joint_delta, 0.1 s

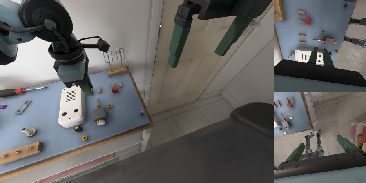R joints 142 48 -68 121 -52 113 -95, 327 -209 298, 0 0 -100, 0 -100 0, 110. L joints 139 22 -100 102 -70 85 -19, 456 55 146, 0 0 -100, -99 11 0, 19. Torso joints 404. Base. Head -19 52. Camera 186 -25 422, 58 -20 -79, -33 -94 0

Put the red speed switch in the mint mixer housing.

R500498499499499500500500 L499501500500500500499500 B500492499
